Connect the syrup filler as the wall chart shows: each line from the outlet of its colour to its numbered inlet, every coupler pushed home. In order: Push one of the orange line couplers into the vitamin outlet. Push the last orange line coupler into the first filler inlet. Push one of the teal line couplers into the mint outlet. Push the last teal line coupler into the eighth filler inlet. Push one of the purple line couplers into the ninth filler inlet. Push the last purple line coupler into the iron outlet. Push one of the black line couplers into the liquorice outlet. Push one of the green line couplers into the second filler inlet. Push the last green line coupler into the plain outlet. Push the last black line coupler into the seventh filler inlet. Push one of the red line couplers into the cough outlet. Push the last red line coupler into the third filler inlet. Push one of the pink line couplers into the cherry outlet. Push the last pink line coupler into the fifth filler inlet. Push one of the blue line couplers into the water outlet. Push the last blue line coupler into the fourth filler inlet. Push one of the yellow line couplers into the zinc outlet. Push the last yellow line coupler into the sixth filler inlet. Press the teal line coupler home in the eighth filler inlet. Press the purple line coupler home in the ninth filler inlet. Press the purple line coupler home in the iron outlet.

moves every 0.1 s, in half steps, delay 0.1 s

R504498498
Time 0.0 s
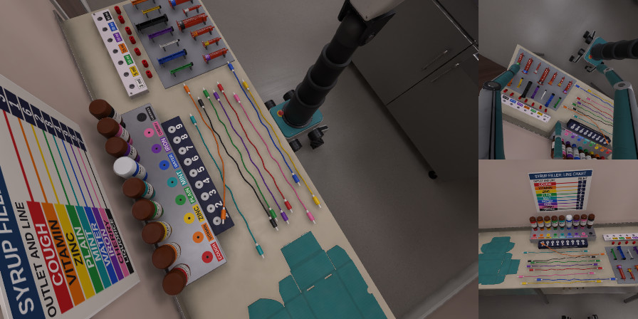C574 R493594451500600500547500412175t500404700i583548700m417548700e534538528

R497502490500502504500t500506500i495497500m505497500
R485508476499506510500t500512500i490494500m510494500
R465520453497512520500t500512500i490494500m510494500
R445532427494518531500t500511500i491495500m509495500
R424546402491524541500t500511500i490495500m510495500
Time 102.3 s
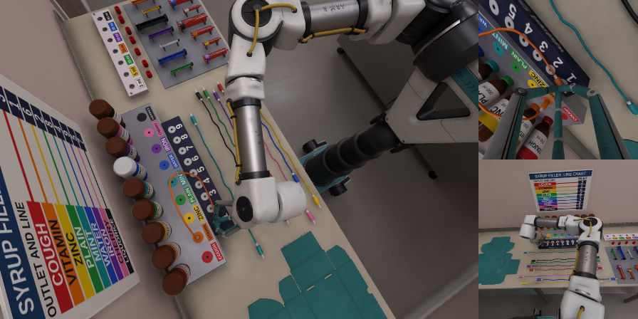C574 R494678250452586486564524427000t500495700i505503700m495503701e514592345

R509472504500498500500t500500499i498498498m503499498
R516462509503492501500t500491500i506503499m493504499
R524458519506476499500t500485500i512507499m487507499
R528454526511456499500m488507500
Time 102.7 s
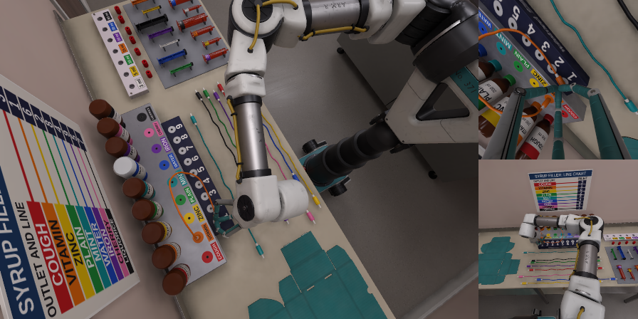C574 R495675251452586486564524427002t500492699i506503699m494503700e514589346

R530458534515430499500t500494500
R526462540517406502500e494472608
R518470542519386506500e498480626
R509480543516374509500e504488630
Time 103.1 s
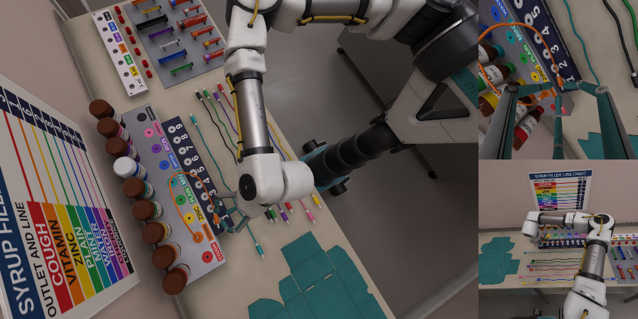C574 R500668256459588476586529459027t500480700i517510699m482510700e513584361

R500486538513372516500e508492625
R495494532506374520500e513504613
R492498527502378524500
R486502521496384527500
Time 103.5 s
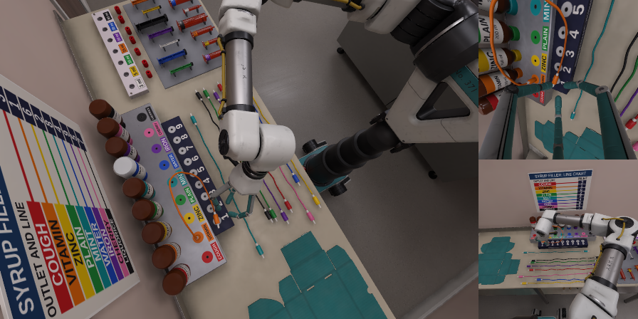C574 R501667260473588461592535516028t500480700i517510699m482510700e514583374

R483506518494388531500
R476512515490394533500
R472516511485396535500
R468522508481398537500e518594547
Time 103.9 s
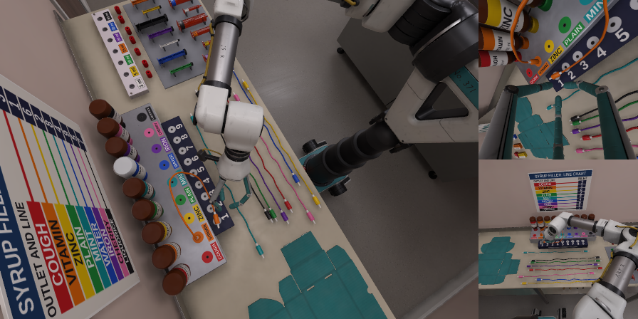C574 R499668262489584448561548563028t500480700i517510699m482510700e516589387

R466524505476402540500e520610532
R467528502474408541500e520608521
R472524499477424537500
R478520496479444529500
